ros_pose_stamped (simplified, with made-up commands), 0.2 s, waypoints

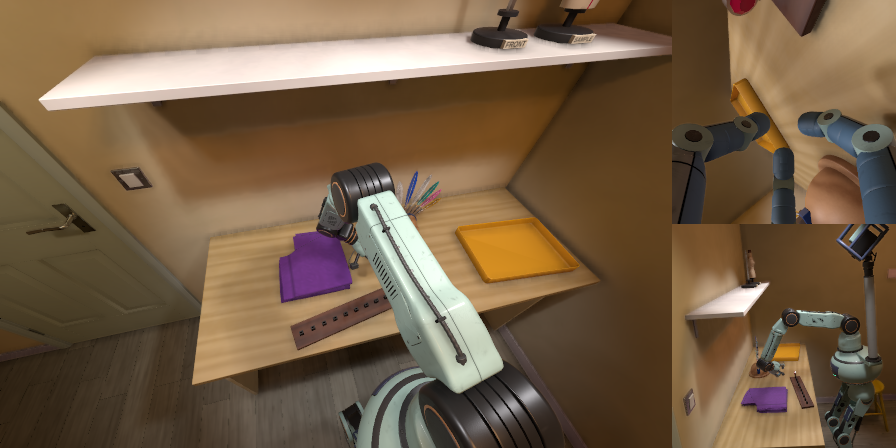R 420 -190 87, -48 -70 -52, 83 -18 -52, 26, tips 0 -21 147, 19 10 146, -18 10 146. Base. Camera 42 179 834, 60 -26 -76, -40 -92 0
pose: {position: {x: 0.4202, y: -0.1904, z: 0.0868}, orientation: {x: 0.598, y: 0.635, z: -0.483, w: 0.075}}
gripper: {position: 0.0263}
thumb: {thumb_x: 0.0000, thumb_y: -0.0211, thumb_z: 0.1465}
index: {index_x: 0.0186, index_y: 0.0104, index_z: 0.1463}
middle: {middle_x: -0.0184, middle_y: 0.0103, middle_z: 0.1464}
base: {forward: 0.0000, left: 0.0000, turn_left: 0.000}

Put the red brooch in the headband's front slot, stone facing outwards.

pose: {position: {x: 0.4127, y: -0.1868, z: 0.0851}, orientation: {x: 0.662, y: 0.592, z: -0.456, w: 0.055}}
gripper: {position: 0.0265}
thumb: {thumb_x: 0.0000, thumb_y: -0.0207, thumb_z: 0.1468}
index: {index_x: 0.0185, index_y: 0.0104, index_z: 0.1462}
middle: {middle_x: -0.0187, middle_y: 0.0100, middle_z: 0.1467}
